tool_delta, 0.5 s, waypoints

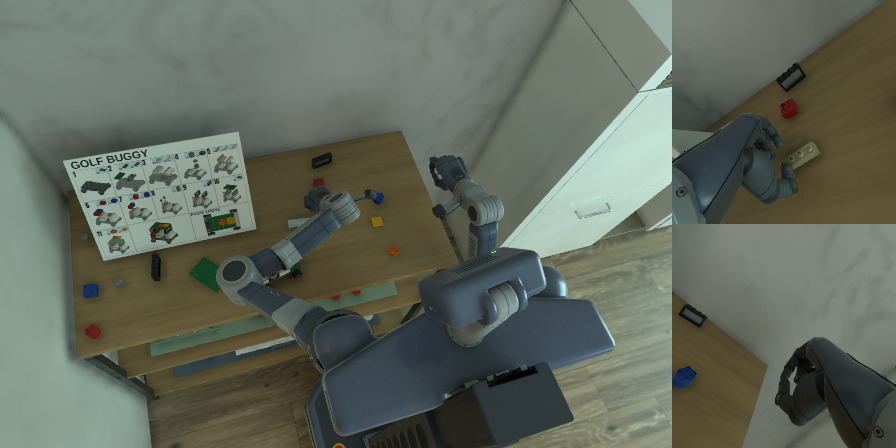R 371 1117 771, -14 87 48, -32 -50 80, 0, tips 17 40 105, 19 51 107, 7 44 67, -10 42 60, -22 40 55. L 68 1241 703, 0 100 0, 45 0 -89, 14, tips 17 -27 107, 17 -68 108, 6 -43 74, -10 -40 66, -22 -39 59. Base. Camera 1268, 8 88 47, 100 -9 0

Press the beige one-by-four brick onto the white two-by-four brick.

R500500500t501502499i501498499m500500500r500500500l501500500 L502503519500500499490t500495500i502511500m500500500r500500499l501500499 B500500500
